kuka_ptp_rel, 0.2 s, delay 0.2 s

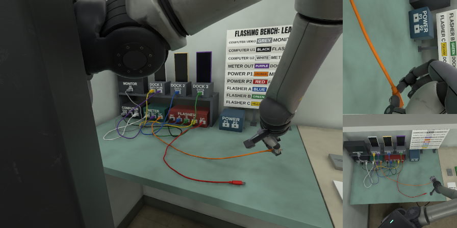R joints 39 125 76 120 -32 24 -72, 186 -534 59, -7 -42 -90, 99 -15 0, 1, tips 15 28 91, 16 47 91, 5 37 55, -8 35 49. Torso joints 809. Base. Camera -260 -170 362, 94 -13 -33, -16 -99 -5

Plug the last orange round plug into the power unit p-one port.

PTP_REL {A1 0.81, A2 0.45, A3 0.25, A4 0.66, A5 -2.38, A6 -1.56, A7 -0.58}
GRIP(0.0)
